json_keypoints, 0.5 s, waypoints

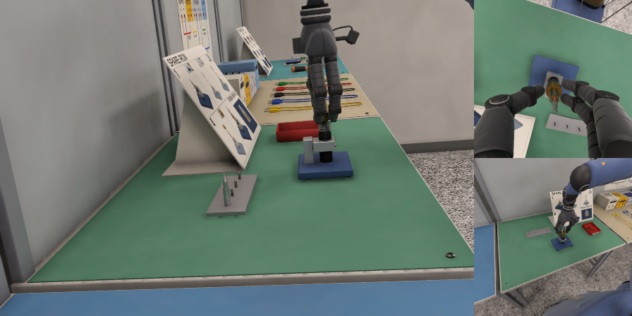R 537 -19 128, -1 1 -100, -38 93 1, 31, tips 0 -27 176, 15 26 178, -15 26 178. Base. Camera 353 1046 337, 33 -91 -26, -95 -31 -11
{"arm": {"points": [537.7, -20.1, 248.2, 546.2, -42.9, 128.0, 527.0, 4.1, 128.4], "thumb": [0.0, -27.5, 176.4], "index": [15.2, 26.1, 177.6], "middle": [-15.2, 25.6, 177.9]}, "base": [0.0, 0.0, 0.000]}

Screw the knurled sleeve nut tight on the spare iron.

{"arm": {"points": [538.8, -18.0, 247.4, 563.4, -23.4, 127.3, 512.9, -12.7, 127.6], "thumb": [0.0, -27.8, 175.7], "middle": [-15.2, 25.7, 177.9]}, "base": [0.1, 0.5, 0.000]}
